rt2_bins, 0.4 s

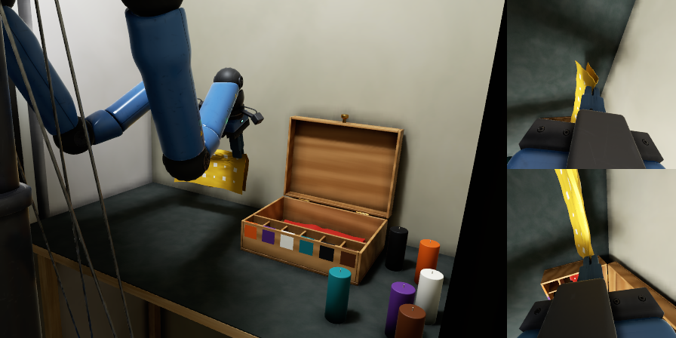R 571 -128 225, 31 0 -95, 95 0 31, 2. L 571 68 225, 30 0 -95, 95 0 30, 2. Base. Camera -527 -709 527, 87 42 -27, 44 -90 4

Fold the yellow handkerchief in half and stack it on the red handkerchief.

0 128 128 128 128 128 128 253 128 128 128 128 128 128 253 118 57 124
